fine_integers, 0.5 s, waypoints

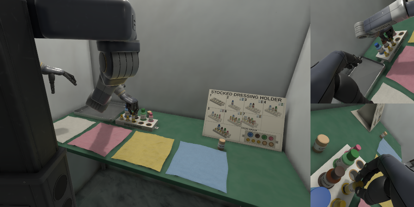R 533 -192 97, -9 -8 -99, -21 -97 10, 6, tips 14 36 124, 24 57 125, 6 56 125, -10 43 56, -22 42 51. L 432 174 288, 16 -21 -97, -60 76 -26, 96, tips 15 12 123, 21 -106 124, 4 -106 125, -13 -107 122, -28 -104 102. Base. Camera -436 -315 541, 93 -2 -36, -1 -100 3
53259,-19230,9725,30322,-3364,-1195,618,1406,3562,12394,2424,5727,12511,634,5632,12522,-1023,4283,5570,-2222,4211,5113,43210,17396,28839,-9932,28694,-3793,9600,1507,1201,12308,2110,-10569,12422,401,-10623,12529,-1253,-10688,12155,-2814,-10439,10221,0,0,0

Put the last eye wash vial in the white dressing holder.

53310,-19464,9664,30322,-3360,-1196,0,1627,4572,12087,2281,4996,12237,562,5240,12322,-1054,4223,5620,-2184,4217,5128,43223,17387,28839,-9931,28695,-3777,9600,1505,1200,12308,2110,-10568,12423,401,-10622,12529,-1254,-10689,12155,-2815,-10438,10221,-2,-9,1
